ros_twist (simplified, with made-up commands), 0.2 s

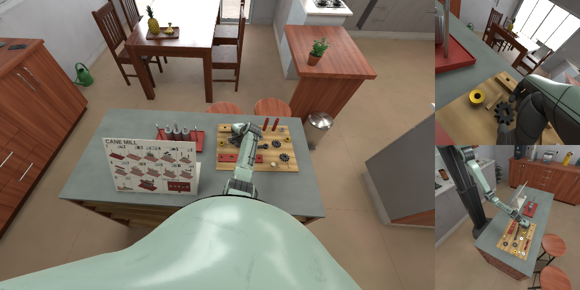R 742 32 27, -3 6 -100, 93 37 0, 36, tips 20 18 137, 20 94 139, 8 52 90, -14 48 79. Base. Head 11 56. Camera 100 14 910, 55 11 -83, 19 -98 0

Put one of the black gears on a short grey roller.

twist: {linear: {x: 0.000, y: 0.000, z: -0.041}, angular: {x: 0.00, y: 0.00, z: 0.00}}
gripper: {position: 0.036}
thumb: {thumb_x: 0.000, thumb_y: 0.000, thumb_z: 0.000}
index: {index_x: 0.000, index_y: 0.000, index_z: 0.000}
middle: {middle_x: 0.000, middle_y: 0.000, middle_z: 0.000}
ring: {ring_x: 0.000, ring_y: 0.000, ring_z: 0.000}
cmd_vel: {linear: {x: 0.000, y: 0.000}, angular: {z: 0.00}}
head: {pan: 0.00, tilt: 0.00}
